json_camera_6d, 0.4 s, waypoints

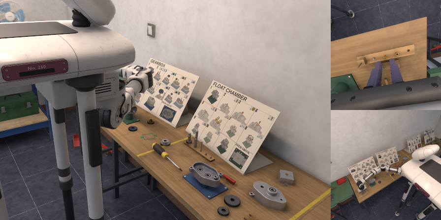R -359 -37 1679, -4 90 43, -59 -37 72, 20. Base. Camera 753, 6 -90 -43
{"arm": {"position": [-0.359, -0.037, 1.679], "rotation": [-0.803, 0.221, -0.553, -0.594, -0.366, 0.717], "gripper": 0.020}, "base": [0.000, 0.000, 0.000]}

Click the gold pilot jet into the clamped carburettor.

{"arm": {"position": [-0.361, -0.019, 1.686], "rotation": [-0.803, 0.220, -0.553, -0.593, -0.374, 0.713], "gripper": 0.017}, "base": [0.000, 0.000, 0.000]}
